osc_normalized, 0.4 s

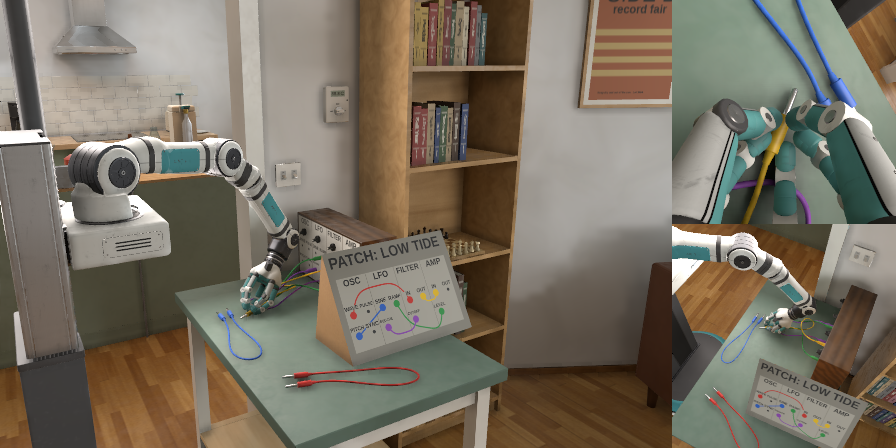R 465 214 24, -63 -29 -72, -20 96 -22, 18, tips 0 -16 146, 15 -5 146, 9 13 147, -10 16 148, -18 -6 148. Base. Camera -113 -1311 735, 48 83 -27, 86 -50 -1

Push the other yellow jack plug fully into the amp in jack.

[0.001, -0.013, 0.054, 0.000, -0.013, 0.117, 0.78, 0.000, 0.000, 0.000, 0.000, 0.000, 0.000, 0.000, 0.000, 0.000, 0.005, -0.013, -0.006, 0.005, 0.007, -0.006, 0.000, 0.000, 0.000]
